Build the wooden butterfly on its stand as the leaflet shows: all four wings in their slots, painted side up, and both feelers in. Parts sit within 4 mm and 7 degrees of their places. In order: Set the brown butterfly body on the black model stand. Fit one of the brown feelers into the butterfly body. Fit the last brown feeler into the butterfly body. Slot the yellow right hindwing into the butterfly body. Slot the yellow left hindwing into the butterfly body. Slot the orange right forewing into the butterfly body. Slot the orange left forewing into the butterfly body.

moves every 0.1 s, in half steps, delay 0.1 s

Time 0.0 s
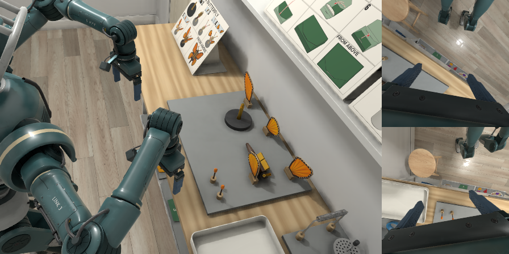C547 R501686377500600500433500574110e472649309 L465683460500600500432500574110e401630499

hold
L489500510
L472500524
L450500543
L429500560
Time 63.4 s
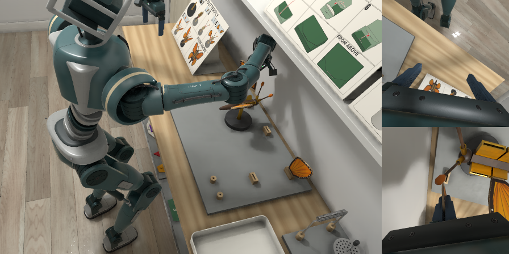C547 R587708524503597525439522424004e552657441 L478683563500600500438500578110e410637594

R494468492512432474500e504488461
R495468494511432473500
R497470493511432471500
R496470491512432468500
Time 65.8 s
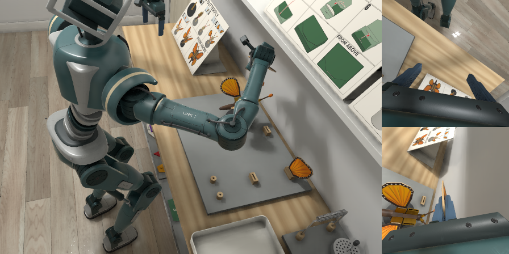C547 R583675512516560579541424550004e547663402 L478683563500600500438500578110e410637594

R500482485504458437500
R500482482504460437500
R501482478504462437500
R502486471503466441500
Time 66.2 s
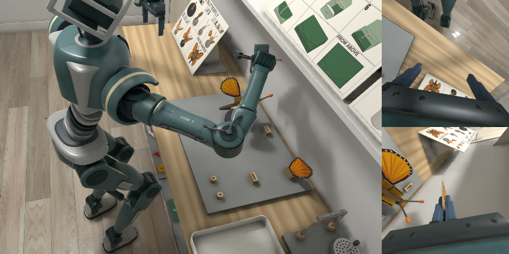C547 R583671509516551585485417553004e545665396 L478683563500600500438500578110e410637594

R512504439499478465500
R522526410493492494500
R529560411486498513500
R531592428480500523500
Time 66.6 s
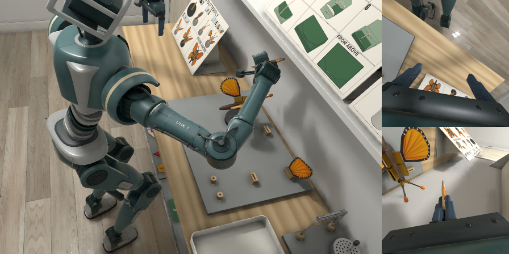C547 R586673493514549586457425550004e538667385 L478683563500600500438500578110e410637594

R531608448476500529500e504506503
R527604463474500530500e516504519
R518584481478500524500e518504525
R508558494483500517500
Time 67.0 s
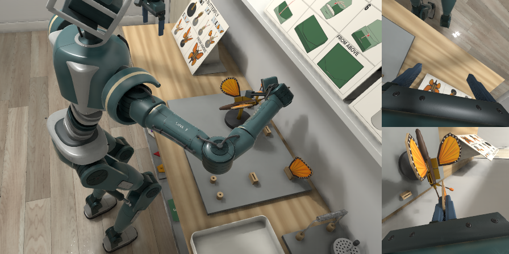C547 R591693483503563577470426561004e538668386 L478683563500600500438500578110e410637594

R502530499
hold
hold
hold
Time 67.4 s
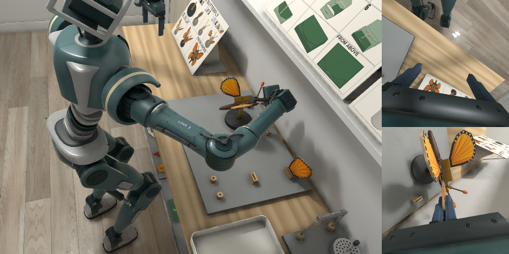C547 R592701483498569573476429566004e540669389 L478683563500600500438500578110e410637594

R489504501501502497500
R480510500500502496500
R485512500
R495510503
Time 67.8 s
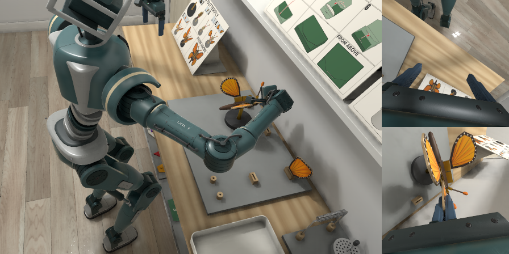C547 R590703483500569573475430566004e539669387 L478683563500600500438500578110e410637594

R496508506500500500500
R497508508
R498510510
R498512510
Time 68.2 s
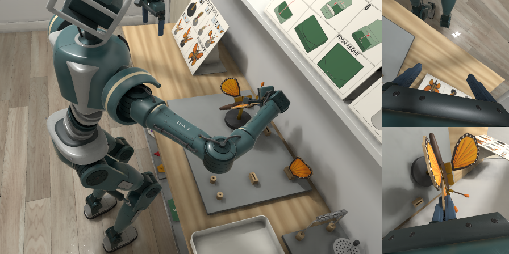C547 R589704484500569573475430566004e539670387 L478683563500600500438500578110e410637594

R498510510499500503500
R500508509498500505500
R502506508
R500506504501500502500
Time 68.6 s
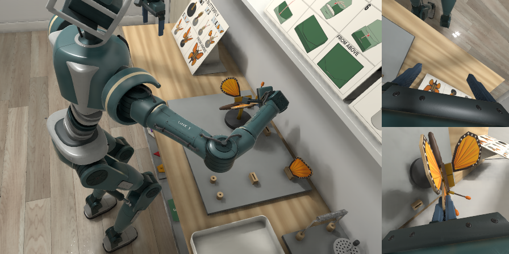C547 R589707486498569572477430567004e541670389 L478683563500600500438500578110e410637594

R502504499508500503500
R504504494513500505500
R503504496511500504500
hold
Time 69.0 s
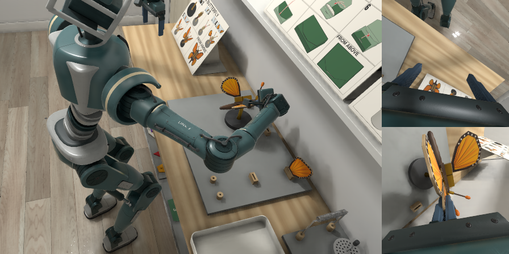C547 R589708486496564576478425562004e540671388 L478683563500600500438500578110e410637594

hold
R500500500500500500531
hold
hold
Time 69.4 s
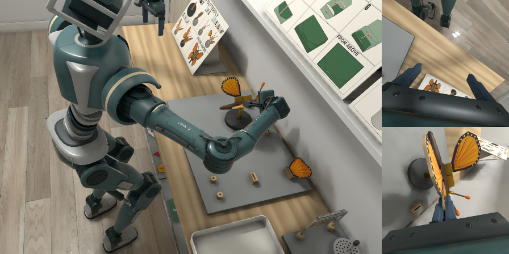C547 R589708486496564577479424562009e540671388 L478683563500600500438500578110e410637594

hold
R500500500
hold
R501496497
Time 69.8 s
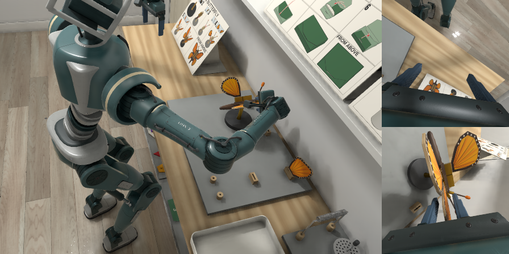C547 R589708486496564577479424562035e540671388 L478683563500600500438500578110e410637594

R506482484
R512466468
R517452452498502501500
R518446439495504503500
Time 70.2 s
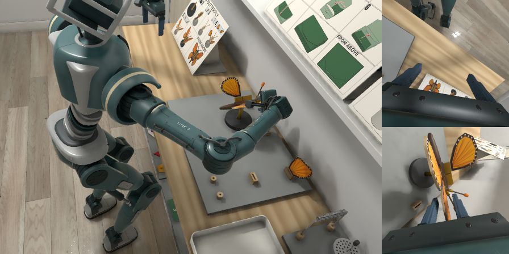C547 R590704482496564577479424562035e539670387 L478683563500600500438500578110e410637594

R501452418484514512500
R482464396473524522500
R471478381464532526500
R470492375459540526500
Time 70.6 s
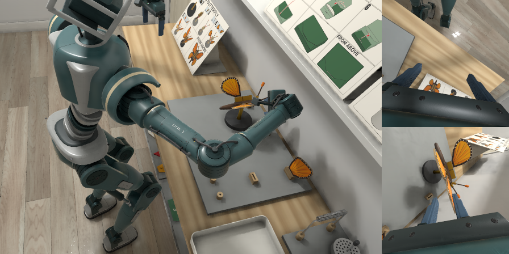C547 R591694465498572569492431572035e533667380 L478683563500600500438500578110e410637594

R479504375456546525500
R492510378453550522500
R514516392453554518500
R536520406452558516500
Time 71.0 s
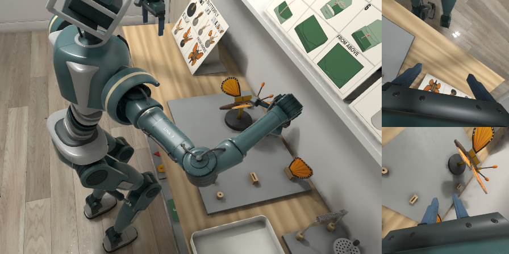C547 R586694434503592539535462586035e525665372 L478683563500600500438500578110e410637594

R561526427454560510500
R583528446453562504500
R601530466455560499500e568500581 Le498500501
R612534485457558493500e573496600
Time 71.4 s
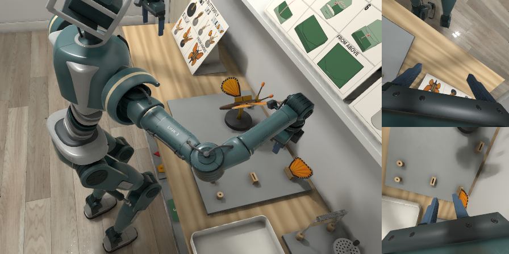C547 R598698420507599508569489572035e532666379 L478683563500600500438500578110e410637594

R611534501460552490500
R601536508465546486500
R568534508474534486500
R536534505482520491500
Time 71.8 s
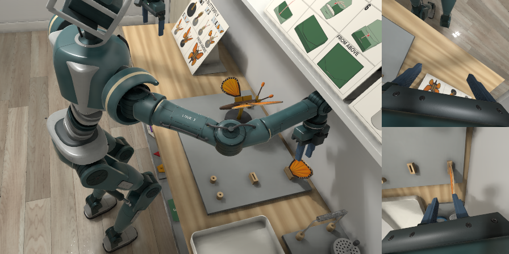C547 R623706419509596475593501537035e549666406 L478683564500600500438500578110e410637594

R514524502490510493500
R505512502
hold
hold
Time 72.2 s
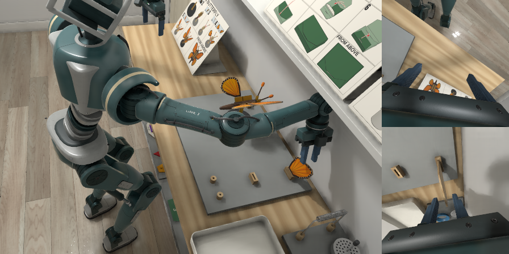C547 R626710419510594468595500531035e550667409 L478683563500600500438500578110e410637594

R498518501500498500500
R496540500
R497552499
R498556501
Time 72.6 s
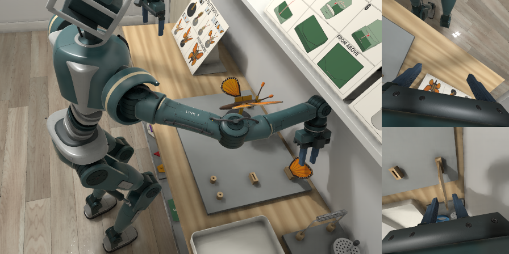C547 R625714419511594468595500531035e550668408 L478683563500600500438500578110e410637594

R498558501
R499554498
R502542499
R500530500
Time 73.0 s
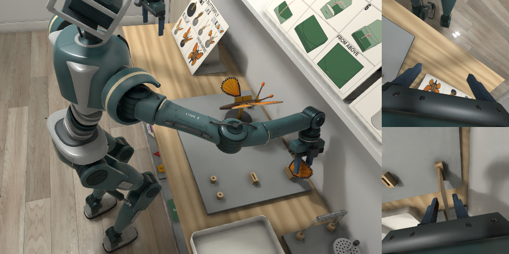C547 R625727419510594468595500531035e549673408 L478683563500600500438500578110e410637594

R498516501
R500504500
hold
R500500500501500497466
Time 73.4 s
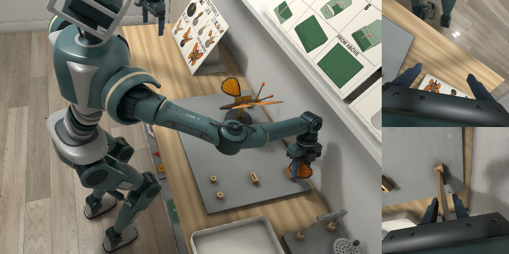C547 R625731419511594468595500531035e549674408 L478683563500600500438500578110e410637594

R500500500
R500500500500500500500
hold
hold
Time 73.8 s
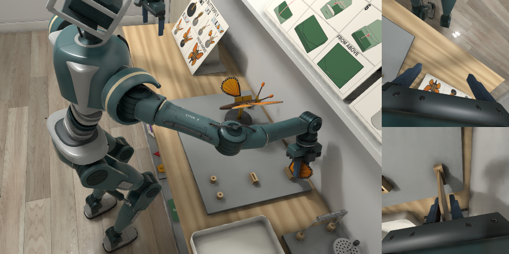C547 R625731419511594469595499532017e549674407 L478683563500600500438500578110e410637594

hold
R500498500
R500494500
R500488500
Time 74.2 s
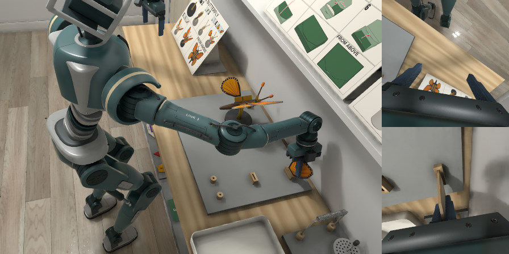C547 R625731419511594469595499532004e549674407 L478683563500600500438500578110e410637594

R500482500
R500476500
R500472500
R500472500
